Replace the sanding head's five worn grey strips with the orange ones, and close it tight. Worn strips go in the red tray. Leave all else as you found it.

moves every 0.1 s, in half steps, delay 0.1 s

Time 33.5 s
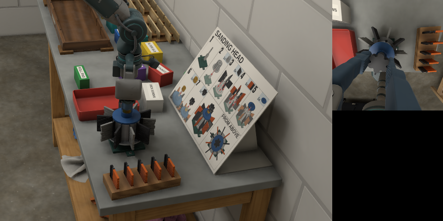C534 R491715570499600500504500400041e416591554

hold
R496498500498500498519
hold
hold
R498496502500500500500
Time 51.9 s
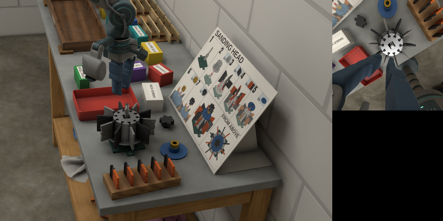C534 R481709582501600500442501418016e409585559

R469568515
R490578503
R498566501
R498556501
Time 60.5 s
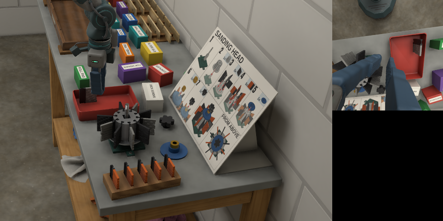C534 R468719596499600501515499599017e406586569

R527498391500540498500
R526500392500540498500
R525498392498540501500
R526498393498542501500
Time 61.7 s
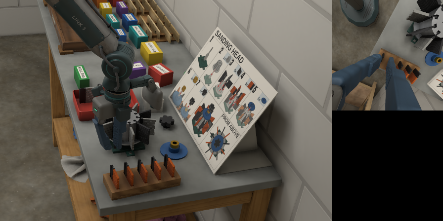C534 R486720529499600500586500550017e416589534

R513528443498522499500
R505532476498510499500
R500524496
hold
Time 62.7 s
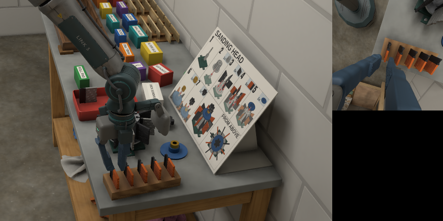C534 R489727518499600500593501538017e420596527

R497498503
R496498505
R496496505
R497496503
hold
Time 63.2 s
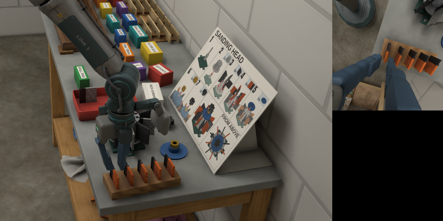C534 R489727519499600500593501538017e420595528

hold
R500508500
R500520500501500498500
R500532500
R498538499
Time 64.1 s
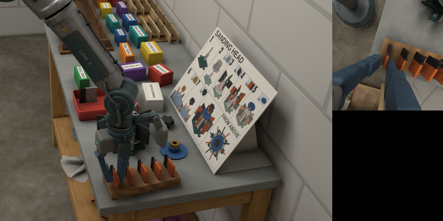C534 R488738518500600500593500538017e424602527

R497508501
R497502501
hold
R497496501500500500483
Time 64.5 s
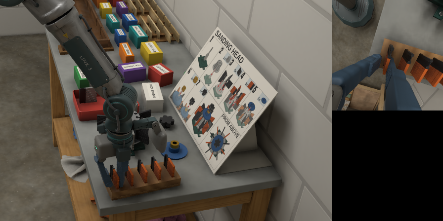C534 R488741518500600500593500538017e426604526

hold
hold
hold
hold
hold
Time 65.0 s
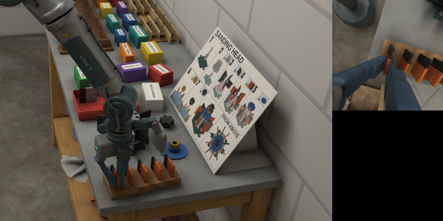C534 R488741518500600500593500538005e426604526

hold
hold
R497476501
R497452501
R497432501
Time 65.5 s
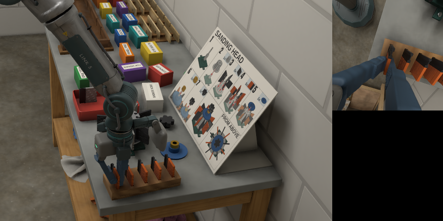C534 R488738518500600500593500538004e425603526

R497426503
R496424505500496500500
R496426509499486502500
R492440529499456502500
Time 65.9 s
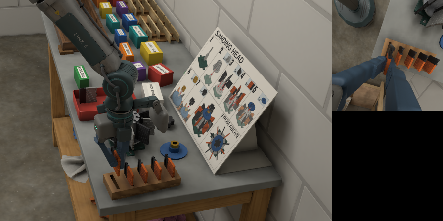C534 R488724518500600500592500540004e419594527

R488458550499424502500
R486474564500406500500
R485482568500398500500
R484488568501396502500
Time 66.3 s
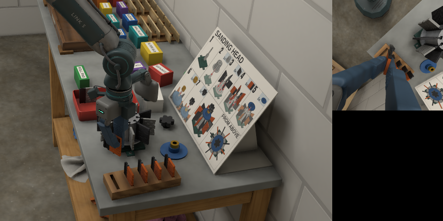C534 R486716529500600500557500582004e414588533

R483488569501396502500
R484488568501396502500
R484486568500396500500
R483488567500396500500
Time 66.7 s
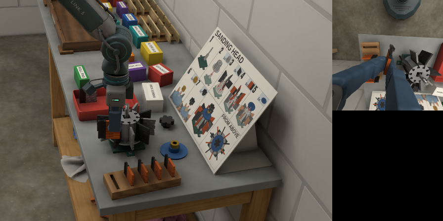C534 R484714543500600499484501599004e412585540

R484486568502396501500
R485486568501394503500
R486488569499394502500
R485488567500396500500
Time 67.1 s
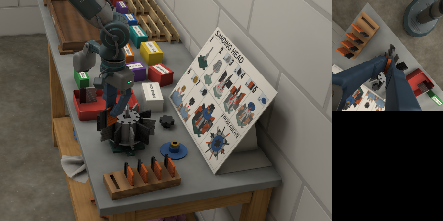C534 R481712557500600500420500560004e409583547

R485488568500396500500
R484486566501396502500
R485486567500396502500
R486486568502396500500
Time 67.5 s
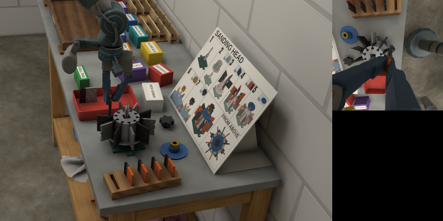C534 R478709571500600500401500488004e407582554

R485490566500398500500
R486508557500412500500
R490526544500430500500
R494534524503460500500
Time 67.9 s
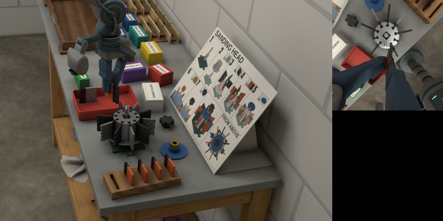C534 R475710584500600499431499428004e406582560

R497530508502484499500
R497518500
hold
hold
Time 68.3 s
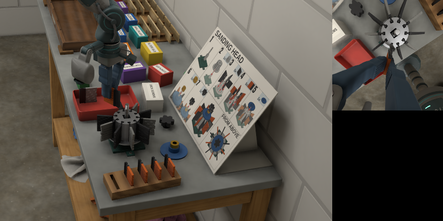C534 R475716586500600500440500420004e408585563

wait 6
R498498497
hold
hold
hold
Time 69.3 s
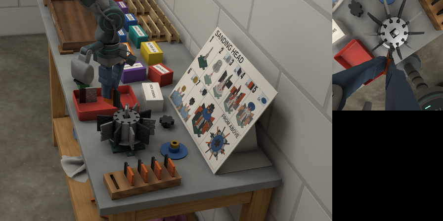C534 R475716586500600500440500420004e408585562

R500504497
R500510497
R500516497
R499516498
R499516498
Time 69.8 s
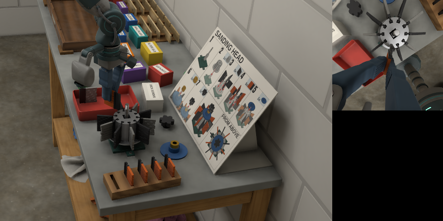C534 R475718586500600500440500420004e409587563

R499514498
R497508500
R497502500
hold
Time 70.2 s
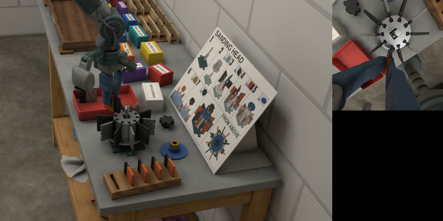C534 R476721585500600500440500420004e411588563

hold
R499516498
R499538498
R500552500
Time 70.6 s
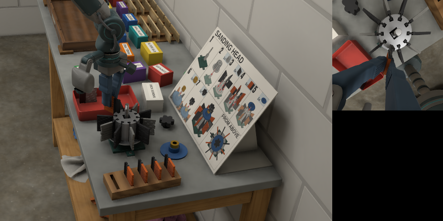C534 R475724585500600500440500420004e412589563

R498552501
R497540500
R497524500500500500511
R497510500
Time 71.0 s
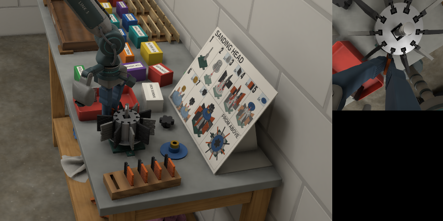C534 R476734586500600500440500420004e416595565

hold
hold
R499496498
hold
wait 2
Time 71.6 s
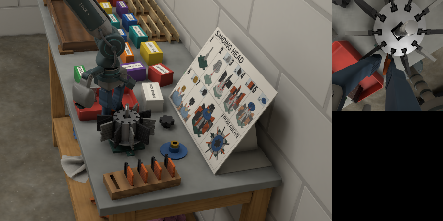C534 R475735585500600500440500420017e417596565

R496478498
R494456495
R495436494
R499432498500506500500
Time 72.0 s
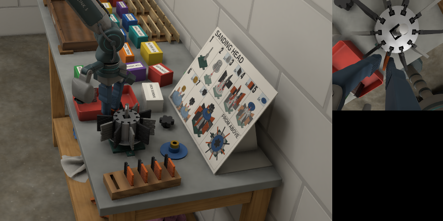C534 R475729585500600500440500420017e415594564

R515434506500530500500
R530444513500556500500
R543462518500580500500
R551478521500596500500
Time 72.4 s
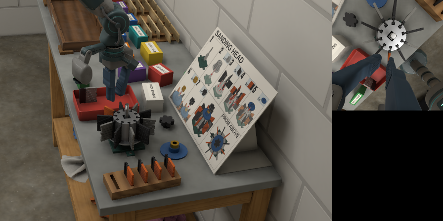C534 R479717587500600500420500440017e411588563

R554488523500604500500
R553494524500602500500
R547512521500590498500
R536534516502570498500
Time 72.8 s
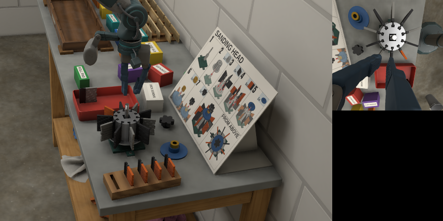C534 R491715592499600499400499508017e416595565

R519550507502540498500
R506556500
R501556497
R501552497
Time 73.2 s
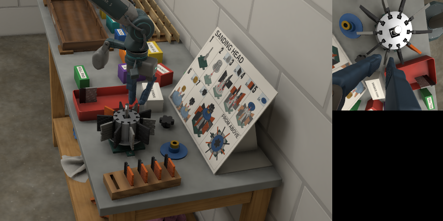C534 R495726593500600500406500533017e421603567

R502540499
R502528499500500500483
R499512498
R497504499
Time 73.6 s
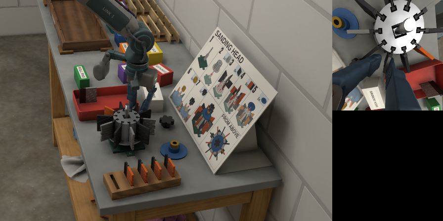C534 R496734593499600500406500533017e424609568

hold
hold
hold
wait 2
R499478498
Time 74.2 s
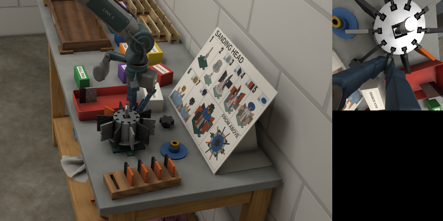C534 R496735593500600500405500533004e425610568

R499458498
R497442499
R497438499
R497436499
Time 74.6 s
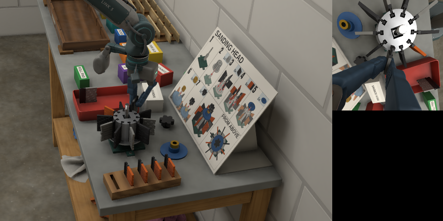C534 R496726593500600500405500533004e423606567

R496436501500502500500
R491438510500508500500
R485442524500516500500
R472468551500534500500
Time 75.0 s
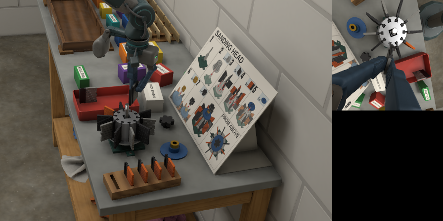C534 R495714594500600500407500536004e418599566

R460494577500552500500
R453512590500560500500
R452514592502562499500
R452514590502562499500
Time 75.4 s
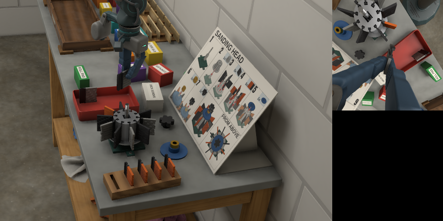C534 R487713610500600499426501568004e414597573

R453514588503562500500
R457522581502556501500
R463532569502548501500
R477538542503530499500
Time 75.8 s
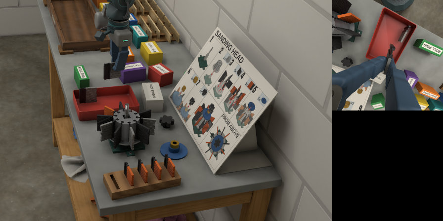C534 R478717628499600499461501592004e411600583

R489536517503514499500
R497520501
R499506497
hold
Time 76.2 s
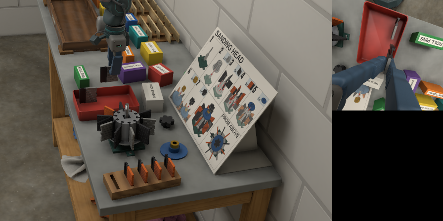C534 R476724633500600500471500596004e411604588

hold
R499512497
R499530497500502500500
R498548499
R498554499
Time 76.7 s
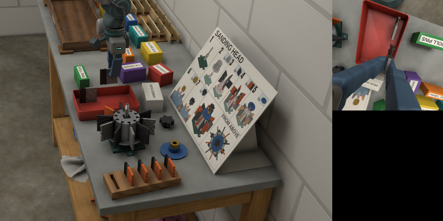C534 R476727633500600500471500596004e412606588

R499556498
R499552498
R499538498
R499524498501500498511
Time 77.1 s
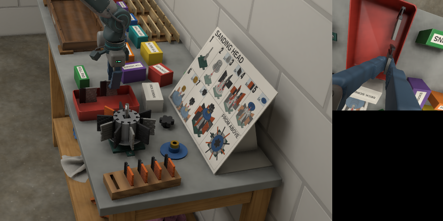C534 R476739633499600500471500596004e415613591

R499508498
hold
hold
hold
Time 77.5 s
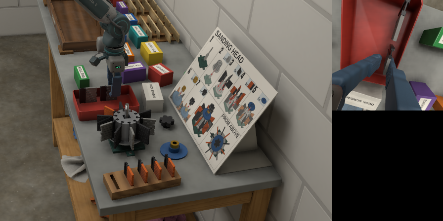C534 R476743633500600500472500596017e416615591

R499498498
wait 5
R499496496
hold
hold
hold
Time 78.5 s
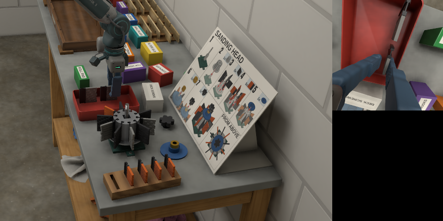C534 R476743632500600500471500596017e416615591

R498476501
R497454503
R497436503
R497428497
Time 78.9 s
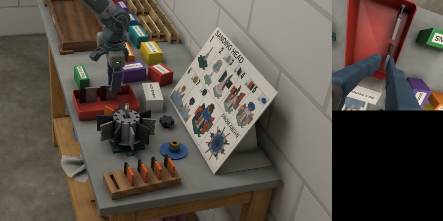C534 R476737633500600500471500596017e414612591

R498422493
R499424483499504502500
R497444453499516502500
R496466420500530500500
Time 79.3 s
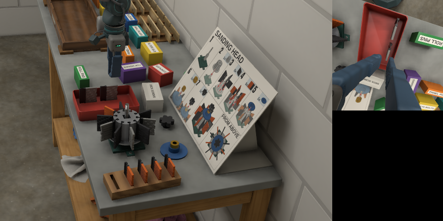C534 R476722631500600500474500596017e411603587

R497482396500538500500
R497492387500540500500
R497498387500540500500
R496500388500540500500
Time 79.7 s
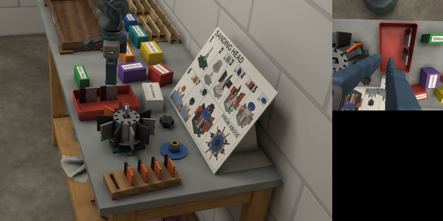C534 R475719610500600500500500600017e410594577

R498498386500540500500
R500498387498540500500
R504498387498540500500
R510498390498540501500
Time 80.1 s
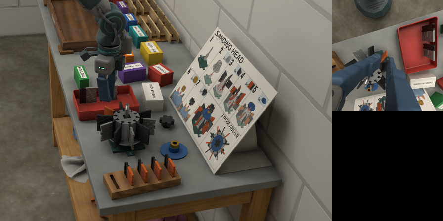C534 R476719587500600500529500596017e410588565

R517498390498542501500
R525498391498542501500
R532500393500540500500
R538500396499540498500
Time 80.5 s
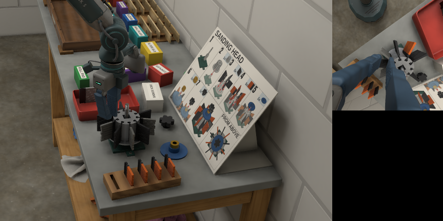C534 R480720564499600500557500582017e412587553

R542498398497540500500
R542498398497540500500
R543498398499540499500
R541500401498540499500
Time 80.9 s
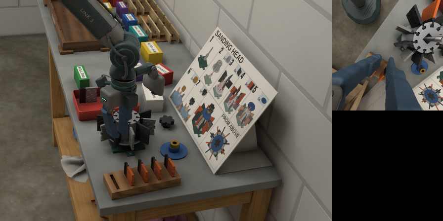C534 R489720542500600500578500562017e417591542

R541506406498538499500
R537516417498534499500
R523528444498522499500
R509534476498510499500
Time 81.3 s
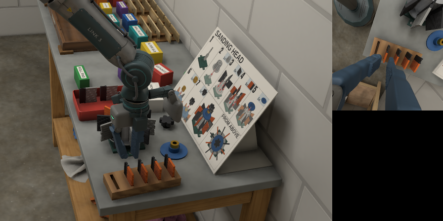C534 R498723523499600501592500540017e422597531

R500524496
hold
hold
hold
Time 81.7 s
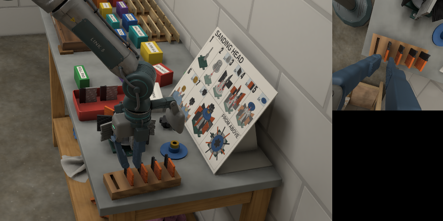C534 R499727522500600500593500538017e424601529

hold
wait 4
R496496505
hold
hold
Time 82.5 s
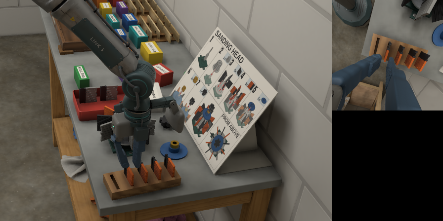C534 R498727522500600500593500538017e424601529

hold
R498510504
R498522506
R498534506
R497538501
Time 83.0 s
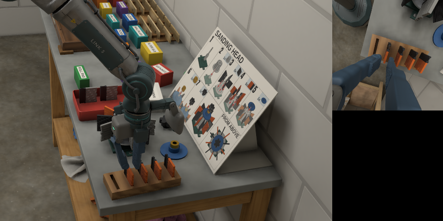C534 R498730522500600500593500538017e425603530

R494542500
R494538500
R494530500
R496518500
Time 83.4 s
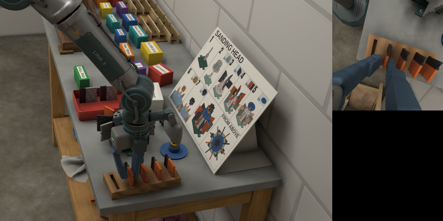C534 R498738522499600500593501538017e428608529

R496508500
hold
hold
R497496501501500498483
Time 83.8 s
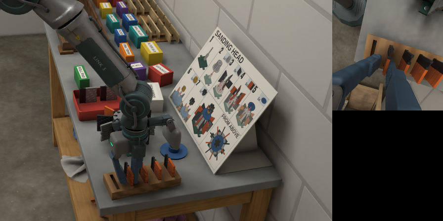C534 R497741522500600500593500538017e429609529

hold
hold
hold
hold
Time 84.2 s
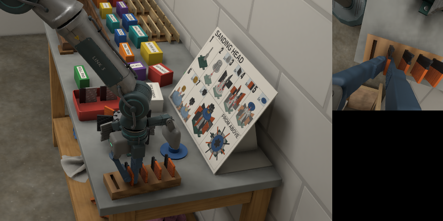C534 R497741522500600500593500538005e429609529

hold
R499474502
R497450501
R497432501
